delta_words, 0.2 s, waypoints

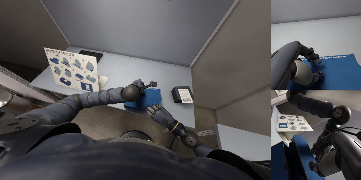R 80 496 171, -36 59 72, -72 -67 19, 18, tips 15 30 124, 24 64 125, 6 63 125, -10 40 66, -22 39 59. L 53 509 305, 40 91 7, 18 0 -98, 18, tips 15 -30 124, 24 -63 126, 6 -64 125, -10 -40 66, -21 -39 60. Base. Camera 668, 0 86 52, 100 0 0

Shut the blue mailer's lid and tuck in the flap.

R left 16 down 2 away 5 tipaway 2 ccw 2 tipright 6 open 1t500500500i499500500m500499499r500499499l500500500 L left 1 down 1 near 2 tipaway 0 open 3t497503500i500499500m500500500r500500500l500499499 B500500500
